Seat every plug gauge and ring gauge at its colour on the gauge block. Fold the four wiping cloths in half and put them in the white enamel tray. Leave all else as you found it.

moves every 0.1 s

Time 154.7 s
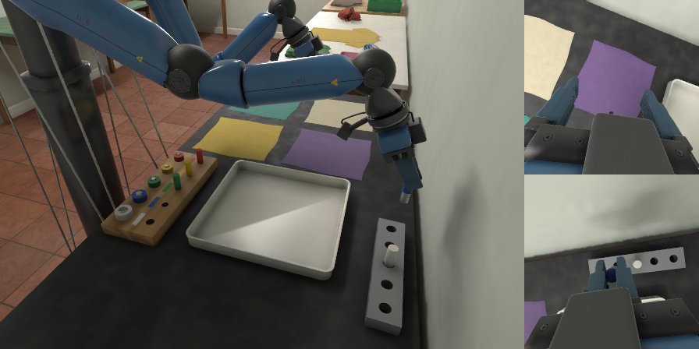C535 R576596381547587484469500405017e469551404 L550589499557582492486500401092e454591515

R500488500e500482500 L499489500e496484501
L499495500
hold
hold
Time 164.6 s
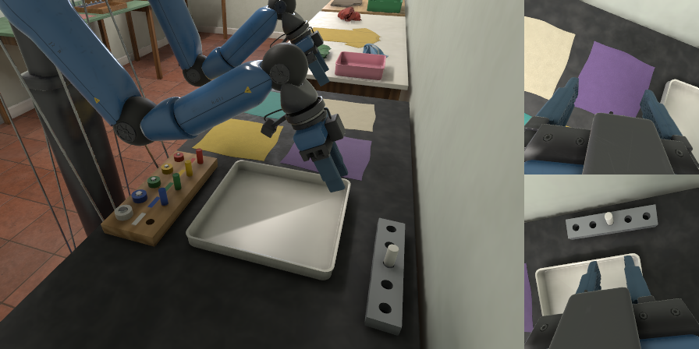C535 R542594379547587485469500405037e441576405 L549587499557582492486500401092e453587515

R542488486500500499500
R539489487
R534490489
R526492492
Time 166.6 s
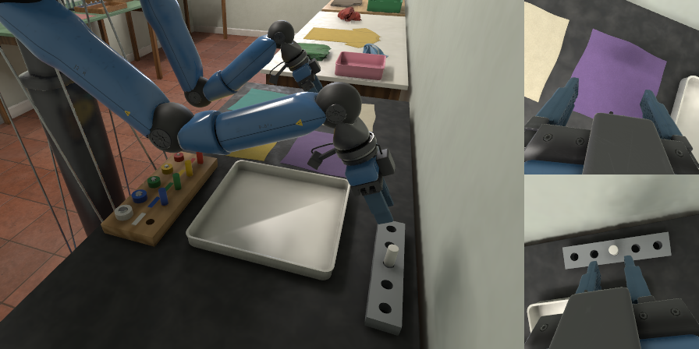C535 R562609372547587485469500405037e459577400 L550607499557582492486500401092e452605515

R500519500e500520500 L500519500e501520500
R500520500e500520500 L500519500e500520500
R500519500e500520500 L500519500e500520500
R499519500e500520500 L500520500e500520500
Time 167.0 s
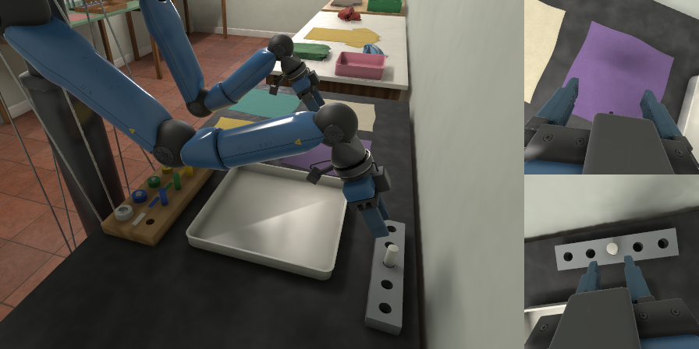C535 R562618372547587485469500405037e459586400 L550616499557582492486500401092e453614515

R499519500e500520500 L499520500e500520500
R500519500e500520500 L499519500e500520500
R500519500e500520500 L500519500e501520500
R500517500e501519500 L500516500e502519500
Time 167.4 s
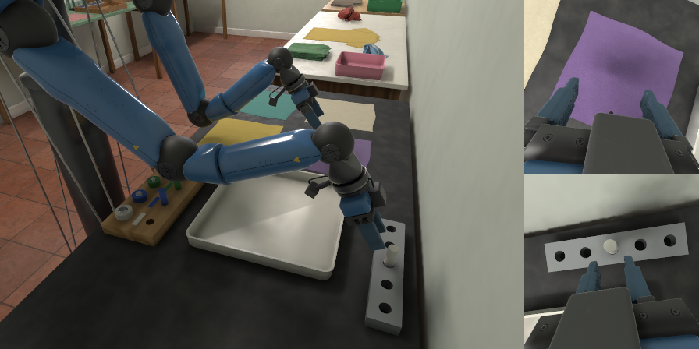C535 R562626372547587485469500405037e459595400 L550625499557582492486500401092e453623515

R500512500e501516499 L500511500e504517499
L500505500
hold
hold
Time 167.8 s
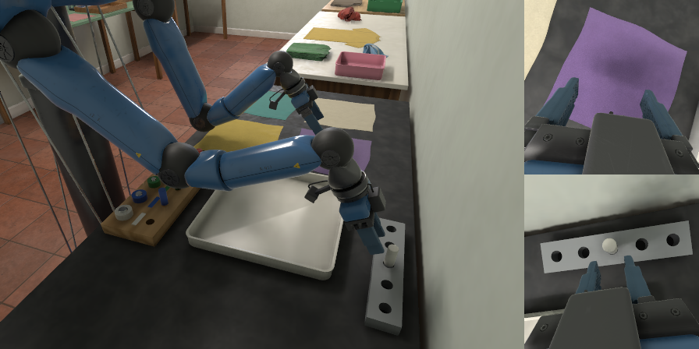C535 R562628372547587485469500405037e459599400 L550627499557582492486500401092e454627515

R499501500
hold
hold
R502501500
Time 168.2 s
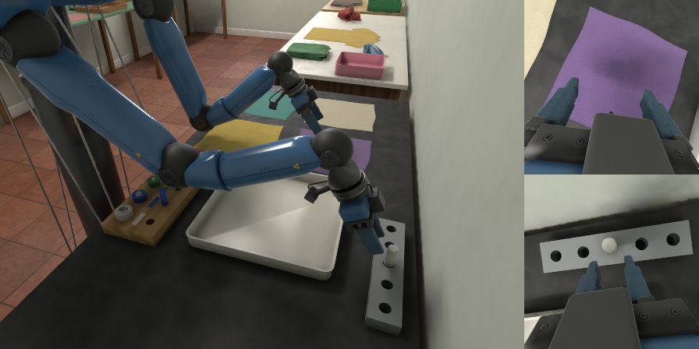C535 R562629372547587485469500405037e459599400 L550627499557582492486500401092e453627515

R504503499
R507504497
R510505496
R511506496
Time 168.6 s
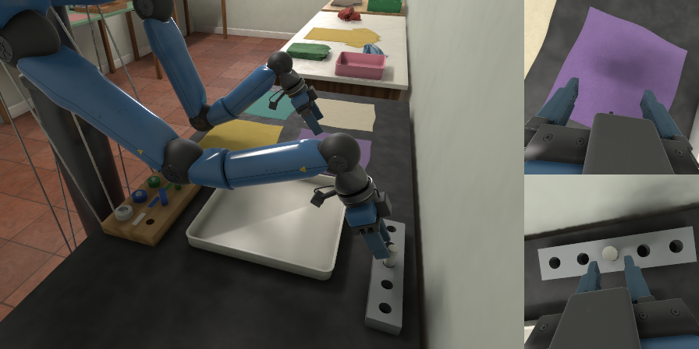C535 R566631371547587485469500405037e461596399 L550627499557582492486500401092e453627515

R511506496
R511507496
R511506496
R508504497
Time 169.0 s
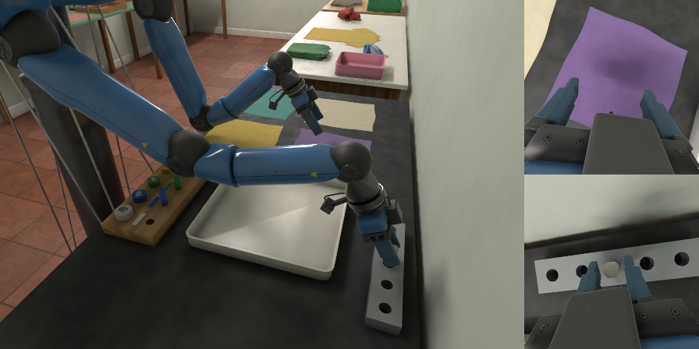C535 R571634369547587485469500405037e465591398 L550627499557582492486500401092e453627515

R505503499
hold
R500500500
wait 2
R500500500500500500463
hold
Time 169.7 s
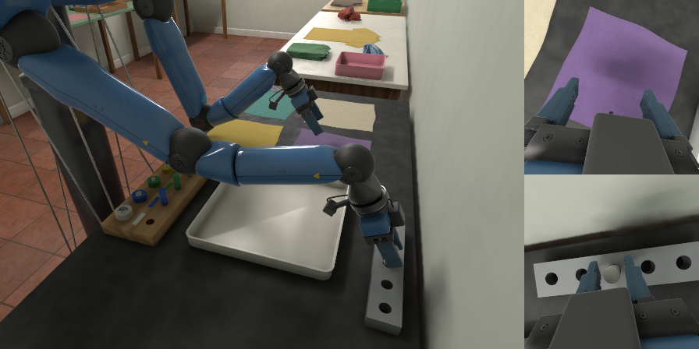C535 R571634369547587485469500405037e466589398 L550627499557582492486500401092e453627515

hold
hold
hold
hold
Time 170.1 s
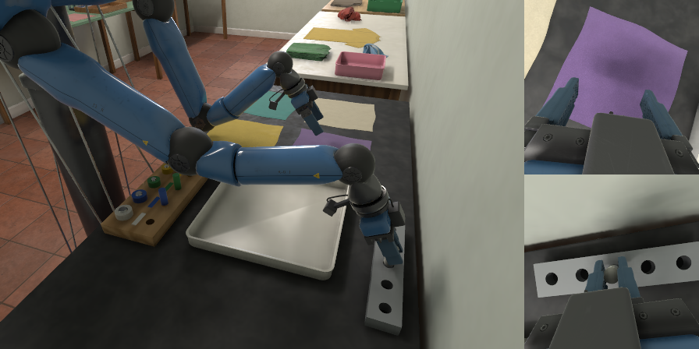C535 R571634369547587485469500405020e466589398 L550627499557582492486500401092e453627515

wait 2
R500498500 L500499500
R500495500e500496500 L500495500e500496500
R500488500e500490500 L499489500e500489500
R499482500e500483500 L499482501e500483500
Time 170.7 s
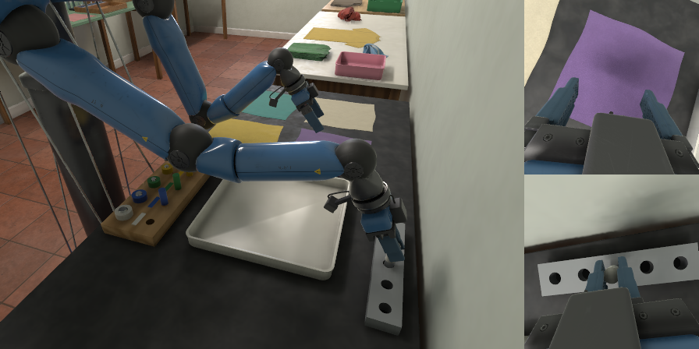C535 R572631369547587485469500405020e466587398 L550623499557582492486500401092e454625515

R499477500e500480500 L499477501e501479500
R499473500e500479500 L499473500e503478499
R500475500e500480500 L500477500e502479500
R500479500e500480500 L500480500e500480500
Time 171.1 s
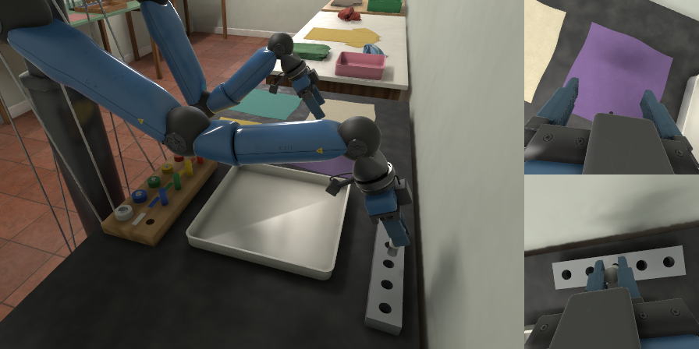C535 R571620369547587485469500405020e467578398 L550613499557582492486500401092e455616515

R500481500e500480500 L500481500e499480500
R500480501e500480500 L500480500e500480500
R499479501e500481500 L499479500e500480500
R499478500e500480500 L499479500e500480500
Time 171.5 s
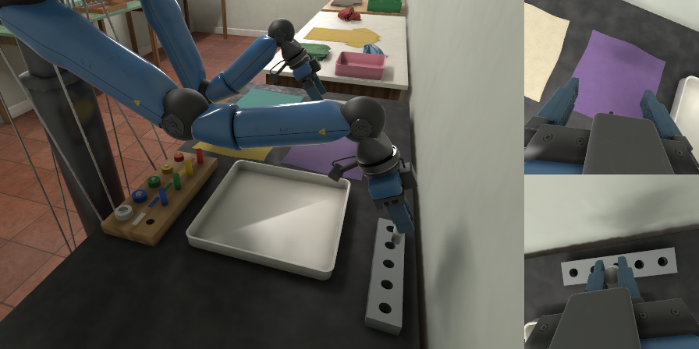C535 R571611369547587485469500405020e467569398 L550604499557582492486500401092e455607515

R500479500e500480500 L500480500e500480500
R500480500e500480500 L500481500e500481500
R500481500e500481500 L500481500e499481500
R500481500e500481500 L499481501e499481500
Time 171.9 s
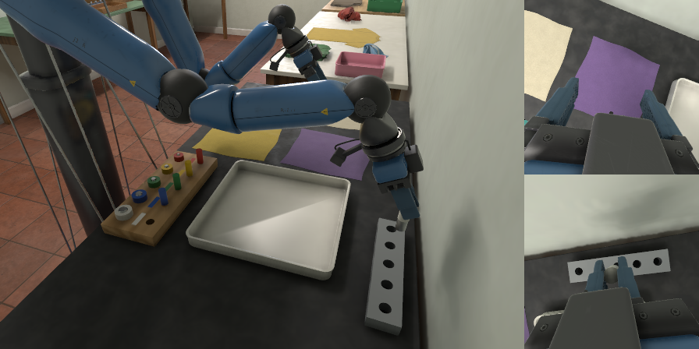C535 R572602369547587485469500405020e467560398 L550595499557582492486500401092e455598515

R499481500e500481500 L499481501e499481500
R499480500e499481500 L500481500e499480500
R499483500e499480500 L500483500e498480500
R500488500e500483500 L499488500e496484501
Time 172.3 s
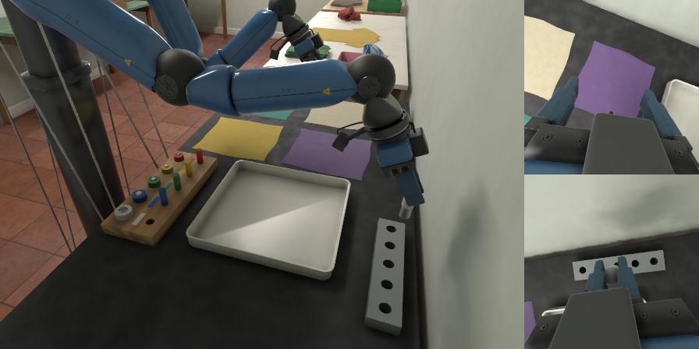C535 R571595369547587485469500405020e466551398 L550587499557582492486500401092e454589515

Le497492500
L500499500
hold
hold
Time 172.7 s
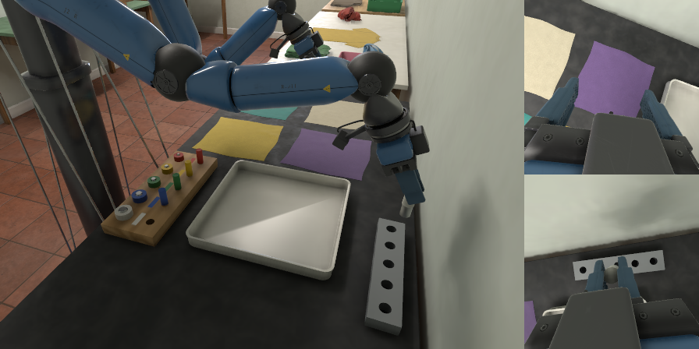C535 R572595369547587485469500405020e466549398 L550587499557582492486500401092e453587515

hold
R489500503
R477503505
R466506508
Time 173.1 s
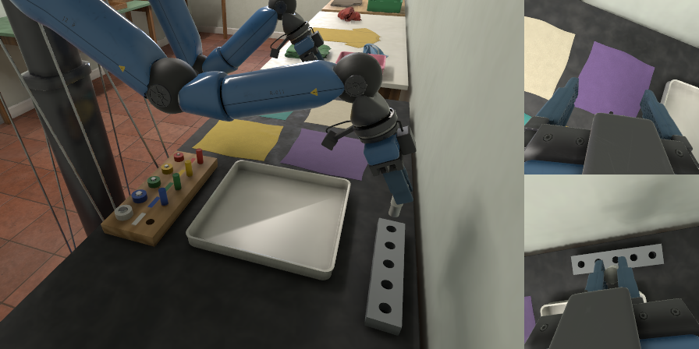C535 R565596370548587485469500405020e462555399 L550587499557582492486500401092e453587515

R458507509500501500500
R455509510
R455509510500501500500
R455509510
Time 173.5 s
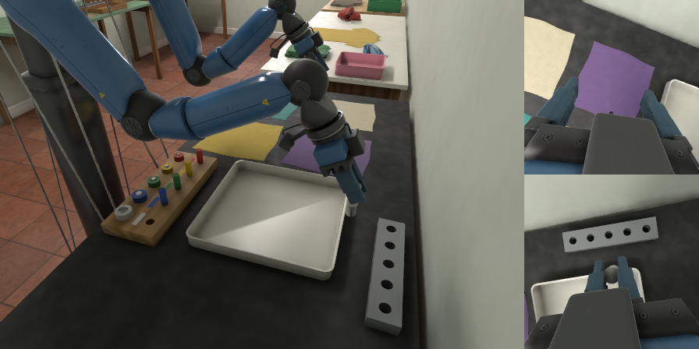C535 R545599374548586484468500405020e446572403 L550587499557582492486500401092e453587515

R455509509500501501500
R455509509
R455509510500501500500
R455509510
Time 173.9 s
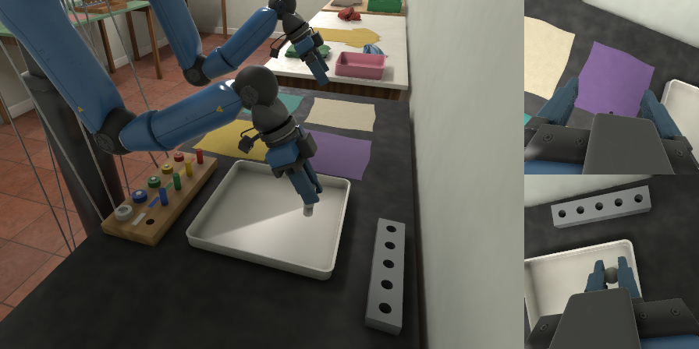C535 R526603379548586483467500406020e429583407 L550587499557582492486500401092e453587515

R455509510500501500500
R456509510
R455509510500501501500
R455509509500501501500
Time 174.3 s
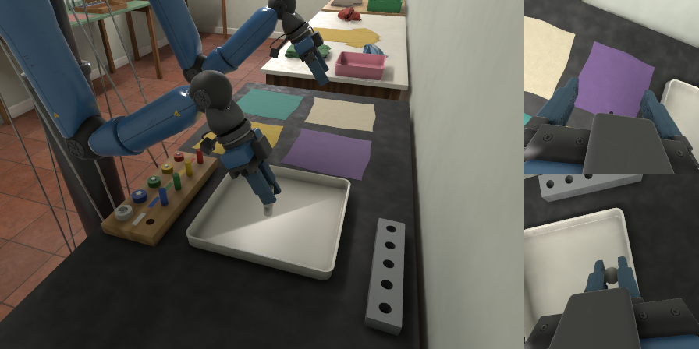C535 R506607383547587483466500406020e411589412 L550587499557582492486500401092e453587515

R455509509500501500500
R455509510500501500500
R455509510500501500500
R456509509500501500500
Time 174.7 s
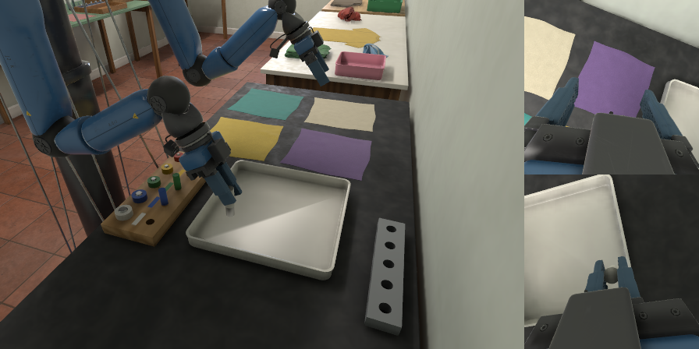C535 R486611387547586482464500407020e390592418 L550587499557582492486500401092e453587515

R456509510
R456509510500501500500
R456509510
R456509510500501500500
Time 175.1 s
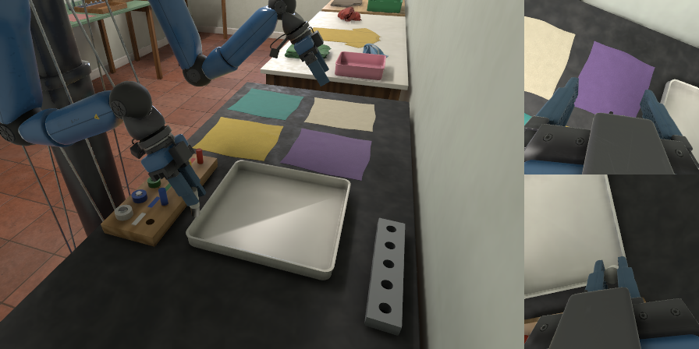C535 R466615391547586481463500407020e369588425 L550587499557582492486500401092e453587515

R455509510
R455509510500501500500
R456511510
R463514510500501501500
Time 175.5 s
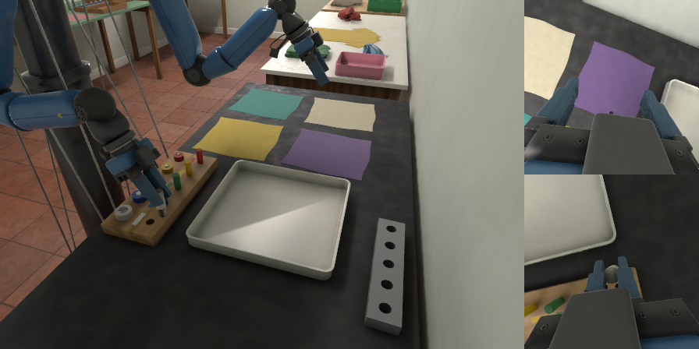C535 R447620396547586481462500408020e347578434 L549587499557582492486500401092e453587515

R472516510
R481516508
R488513506
R494508504
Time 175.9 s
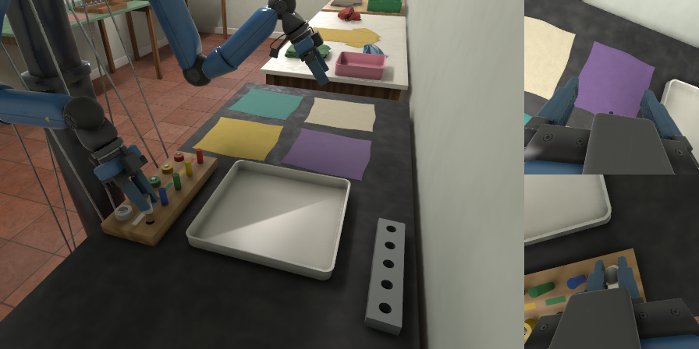C535 R439627399546587481462500408020e337571437 L549587499557582492486500401092e453587515

hold
hold
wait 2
R499499499
hold
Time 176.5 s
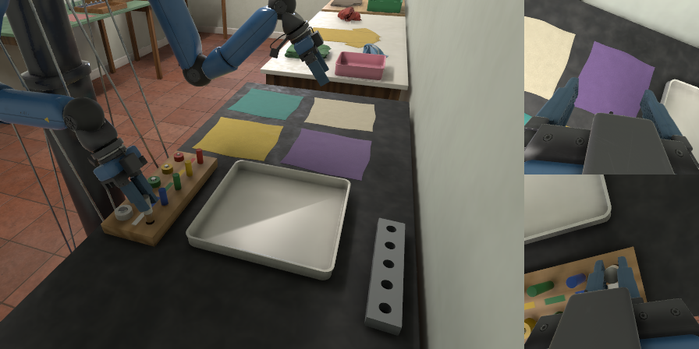C535 R439627399546587481462500408020e337570437 L550587499557582492486500401092e453587515

R500500500
R500501500
R500501500
R500501500
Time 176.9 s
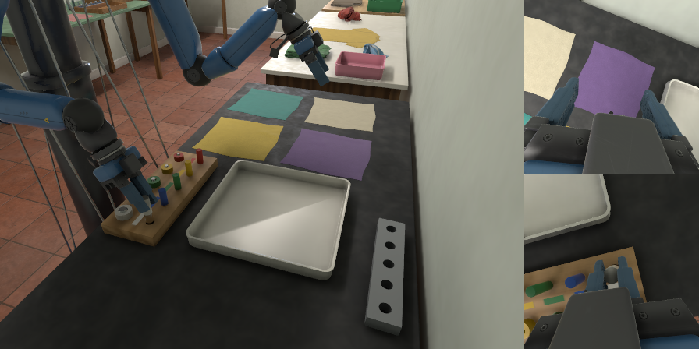C535 R439627399546587481462500408020e337570437 L549587499557582492486500401092e453587515

R500502500
hold
R499501500
R500501500
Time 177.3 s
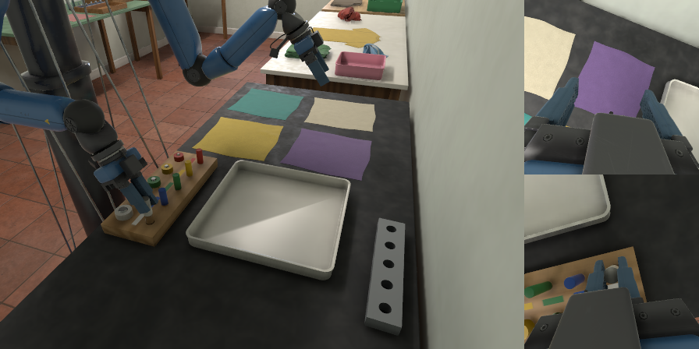C535 R439628399546587481462500408020e337570437 L550587499557582492486500401092e453587515

R500502501
R500502500
R500502500
R500502500
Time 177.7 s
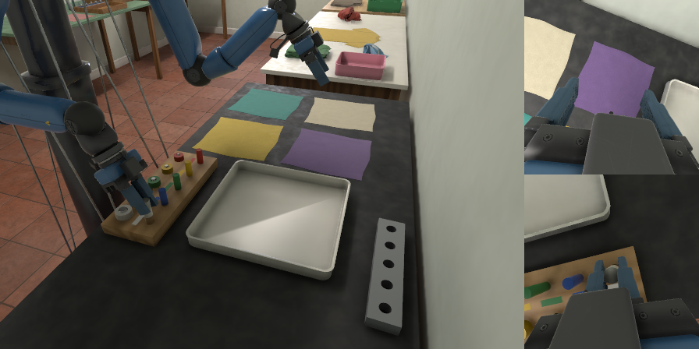C535 R439629399546587481462500408020e337570437 L550587499557582492486500401092e453587515

R500503500
R500504500
R499504500
R499504500
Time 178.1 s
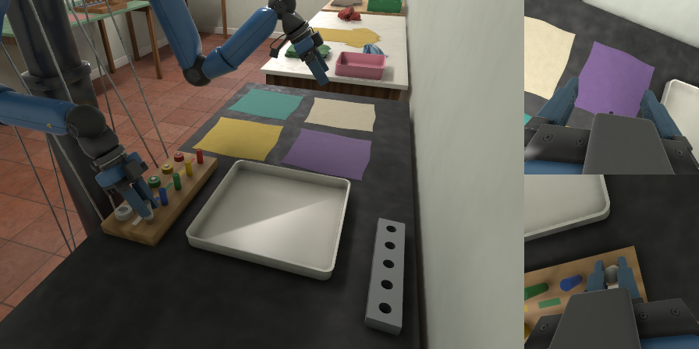C535 R439631399546587481462500408020e337571437 L550587499557582492486500401092e453587515

R500504500
R500504500
R500504500
R500503501
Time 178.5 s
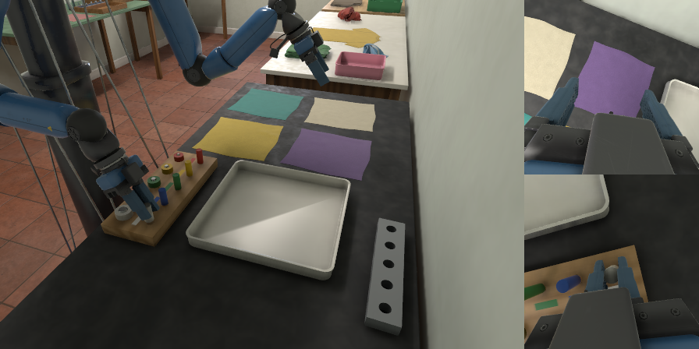C535 R439633399546587481462500408020e338571437 L549587499557582492486500401092e453587515

R500502501
hold
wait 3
R499500500500500500517
hold
